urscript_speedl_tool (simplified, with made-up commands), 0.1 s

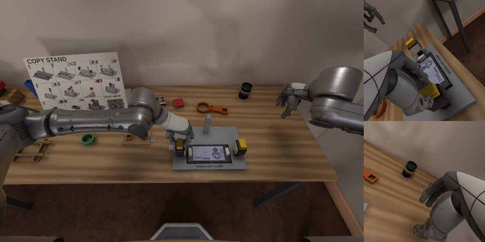R 382 463 423, 0 100 0, 23 0 97, 46, tips 14 20 134, 26 82 136, 7 82 135, -11 43 71. L -9 559 334, 2 100 0, -100 2 0, 18, tips 16 -33 134, 25 -68 135, 7 -67 135, -11 -47 60. Base. Head 0 52. Camera 675, 0 79 62, 100 0 0

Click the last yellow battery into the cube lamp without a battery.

right: speedl(in_tool([0.000, 0.000, 0.000, 0.00, 0.00, 0.00]), a=5)
right: rq_move(142)
right: set_thumb([0.000, 0.000, 0.000])
right: set_index([0.000, 0.000, 0.000])
right: set_middle([0.000, 0.000, 0.000])
right: set_ring([0.000, 0.000, 0.000])
left: speedl(in_tool([0.001, -0.001, 0.022, 0.00, 0.00, 0.00]), a=5)
left: rq_move(247)
left: set_thumb([0.000, 0.000, 0.000])
left: set_index([0.000, 0.000, 0.000])
left: set_middle([0.000, 0.000, 0.000])
left: set_ring([0.000, 0.000, 0.000])
set_base([0.000, 0.000, 0.00])
set_head([0.00, 0.00])
